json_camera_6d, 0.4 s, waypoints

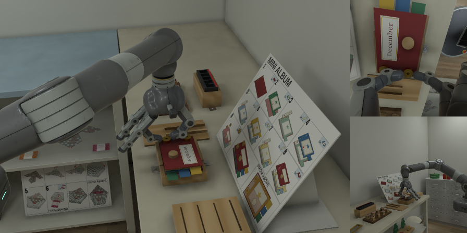R -26 65 1224, 3 86 52, -97 14 -18, 21, tips 0 -24 157, 30 125 157, 0 20 160, -30 125 157. Base. Camera 746, -3 -86 -52
{"arm": {"position": [-0.026, 0.065, 1.224], "rotation": [0.222, 0.500, -0.837, -0.975, 0.137, -0.177], "gripper": 0.021, "thumb": [0.000, -0.024, 0.157], "index": [0.030, 0.125, 0.157], "middle": [0.000, 0.020, 0.160], "ring": [-0.030, 0.125, 0.157]}, "base": [0.000, 0.000, 0.000]}

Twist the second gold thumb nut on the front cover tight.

{"arm": {"position": [-0.027, 0.065, 1.225], "rotation": [-0.303, 0.502, -0.810, -0.953, -0.135, 0.273], "gripper": 0.014, "thumb": [0.000, -0.022, 0.157], "index": [0.030, 0.121, 0.160], "middle": [0.000, 0.015, 0.158], "ring": [-0.030, 0.121, 0.161]}, "base": [-0.001, 0.000, 0.000]}
